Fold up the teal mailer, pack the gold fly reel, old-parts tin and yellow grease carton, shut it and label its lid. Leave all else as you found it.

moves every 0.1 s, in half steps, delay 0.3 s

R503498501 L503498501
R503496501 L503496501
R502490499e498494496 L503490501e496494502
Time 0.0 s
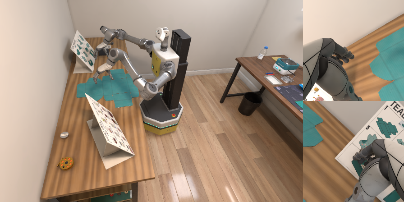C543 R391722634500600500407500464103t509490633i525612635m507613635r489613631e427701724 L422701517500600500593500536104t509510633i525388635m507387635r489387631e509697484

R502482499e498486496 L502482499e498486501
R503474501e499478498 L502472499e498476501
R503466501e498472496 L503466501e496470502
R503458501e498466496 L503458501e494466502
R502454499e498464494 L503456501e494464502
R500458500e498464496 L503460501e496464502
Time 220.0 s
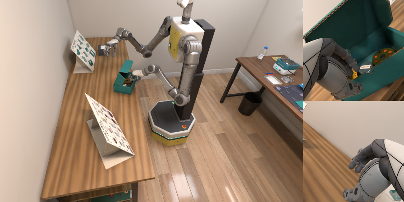C543 R421696600490592462425468442045t514520634i526581636m507581635r489543571e501716665 L475733556473596504595527484024t515469634i525430635m507429635r489456571e576727500

L500510500
hold
hold
hold
hold
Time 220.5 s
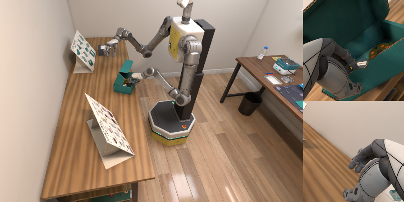C543 R421696600490592462425468442045t514520634i526581636m507581635r489543571e501716665 L474738556473596505595527484024t515469634i525430635m507429635r489456571e578727501

hold
R504496498 L501498497
R503496497 L503498497
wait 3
Lt500498500i500501500m500503500
Lt501496500i500503500m500505500
Lm500505500
Lt501496500i500503500m500505500
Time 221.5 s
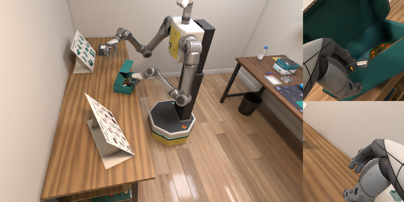C543 R421696599490592462425468442045t514520634i526581636m507581635r489543571e501716665 L474738555473596505595527484023t515469634i525430635m507429635r489456571e578727501

Li500503501m500505500
Lt500497501i500503501m500505500
Lt500497500i500505500m500505500
Lt501496500i500506500m500505500
Lt501495500i500506500m500505500
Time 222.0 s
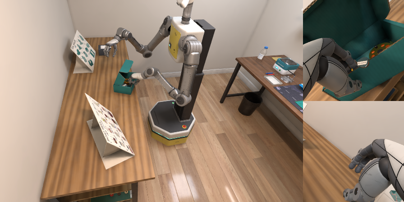C543 R421696599490592462425468442045t514520634i526581636m507581635r489543571e501716665 L474738555473596505595527484012t516464634i525434636m507438635r489456571e578727501

Li500506500m500501500
Lt501496500i500505499m500500499
Lt501494498m500505498r500500499
Lt501486495i498507497m499510496r500500497
Lt502479491i497511495m499513494
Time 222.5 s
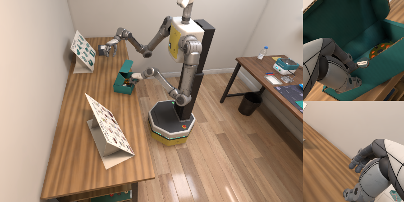C543 R421696599490592462425468442045t514520634i526581636m507581635r489543571e501716665 L474738555473596505595527484001t517459635i526442636m507442636r489456571e578727501

L502498499t502478490r500500497
Lt502478491i497511496m498513494r500500497
Lt502478491r500500497
Lt502478491r500500497
Lt502478491m500512493r500499497
L500498500500498500500t502477491r500499497
L496498500500494500500t502477491r500499497
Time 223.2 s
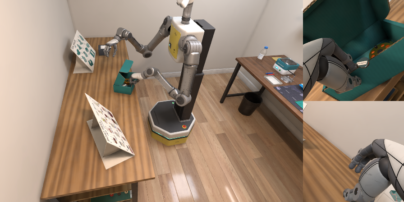C543 R421696599490592462425468442045t514520634i526581636m507581635r489543571e501716665 L474738555473596505595527483000t517458634i525444636m506444636r489456566e578727501

L491498499501490502500t502477491
L487498499501486502500t502477491r500499498
L482498499500484500500t502477490
L480500500500482500500t501477490r500498499
L478500500500480500500t501477491
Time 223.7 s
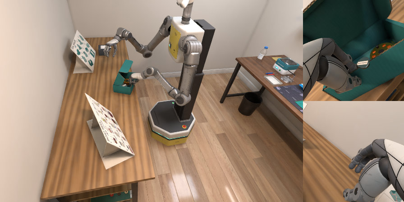C543 R421696599490592462425468442045t514520634i526581636m507581635r489543571e501716665 L473738555473596504595527487000t517458634i525444636m506444636r489455562e577728503

L478500499498480501500t501478491
L476500499498480501500t501478491e471502525
L476500499498480501500t501478491e462496507
L476500499500482500500t501478491e459494500
L478500500500484500500t501478491e464496502
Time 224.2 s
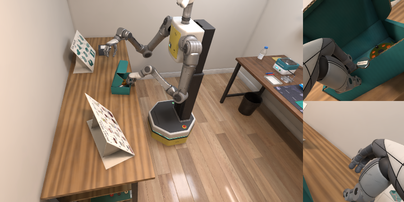C543 R421696600490592462425468442045t514520634i526581636m507581635r489543571e501716665 L467738555473596499596527503000t517458634i525444636m506444636r489453560e573730513

L480500500500484500500t501477491e467496505
L485500500500488500500t501477491e470496502
L489500500498492501500t500478491e480496498
Lt500478491e488498498
L501500497500498500500t500477491
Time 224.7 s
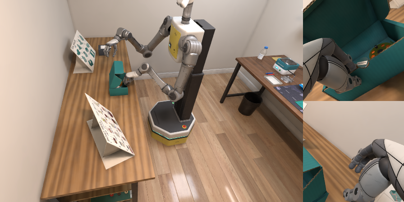C543 R421696600490592462425468442045t514520634i526581636m507581635r489543571e501716665 L460738555474596494594527519000t517458634i525444636m506444636r489453560e564729515

Lt500478491
L502500499t500478491
Lt500486495i499506497m500507496
Lt500498499i500501499m500501499
Lt500501500i500499500m500499500
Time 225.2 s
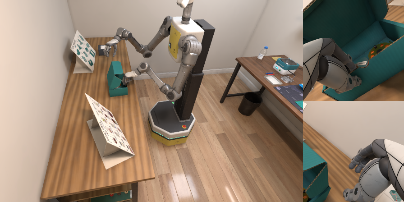C543 R421696600490592462425468442045t514520634i526581636m507581635r489543571e501716665 L458738555474596493593527523000t517458634i525444636m506444636r489453560e561729515

hold
Lt500501500i499499500
Lm500499500
Lt499504500i500496500m499496500
Lt499508500i500492500m500490500r500502504
Lt498510500i501489500m500489500r500501505
Lt498510500i501489500m501489500r500501506
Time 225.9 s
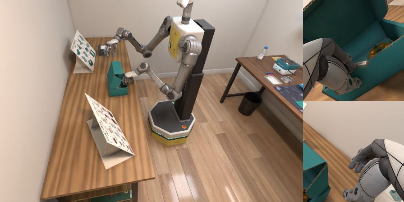C543 R421696600490592462425468442045t514520634i526581636m507581635r489543571e501716665 L458739555474596493593527523003t517460634i524441636m506442636r489453560e561729515

Lt498510500i501489500m500490500r500501506
Lt498510500i500489500m500489500
Lt499508500i500491500m500491500r500502504
Lt499504500i500495500
hold
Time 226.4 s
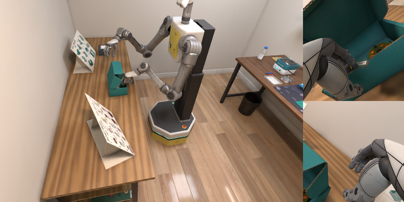C543 R421696600490592462425468442045t514520634i526581636m507581635r489543571e501716665 L458739555474596493593527523033t514475634i525425636m506425636r489455568e561729515

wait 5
L502496499
L502492499e490494487
L502484499e479490476
L504472500e475490476
L512460497e481494486
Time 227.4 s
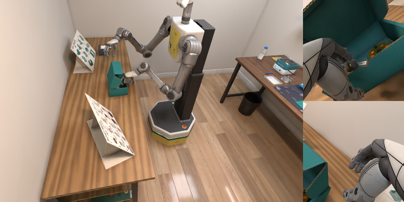C543 R421696600490592462425468442045t514520634i526581636m507581635r489543571e501716665 L458738555474596493593527523046t513481634i525418636m507418636r489457571e561729515

L524452490e493496490
L541448485500494500500
R503500497 L562450483499480503500
R501502493 L566450476497468503500
R499502492500498500500 L548444460495468504500
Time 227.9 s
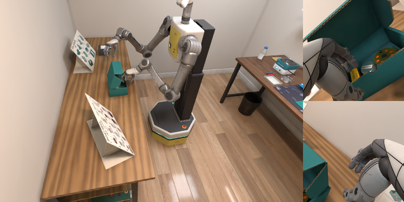C543 R421696600490592462425468442045t514520634i526581636m507581635r489543571e501716665 L462729553474596493593527523046t513481634i525418636m507418636r489457571e557727510

R499502492 L516438441493476503500e473494498
R498504490 L479442431494490502500
R498504490 L450450428494502502500e456482473
R498502490500498500500 L437456429494508502500
R501502491 L433460435494514502500
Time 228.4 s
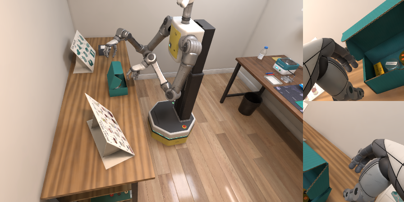C543 R420697598490592462425468442045t514520634i526581636m507581635r489543571e501716664 L472714543472595484585532542046t513481634i525418636m507418636r489457571e559728515

R501502493 L428464437497520503500
R499502492 L426466438502526506500e472464429
R499502492500498500500 L430470443509534505500e484462420
R501502491 L438476455514542503500
R501502493 L451484471522548500500
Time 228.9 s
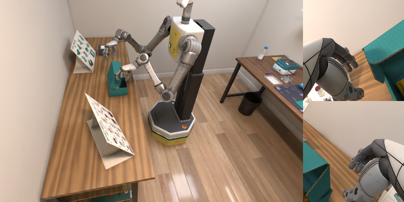C543 R419698596491592462426468441045t514520634i526581636m507581635r489543571e501716663 L454703524469594485589534530046t513481634i525418636m507418636r489457571e548722503

R500500494 L466490486525550498500
R500502494 L478498499528548495500
R500502494500498500500 L487502505526540495500
L495500504514522498500
hold
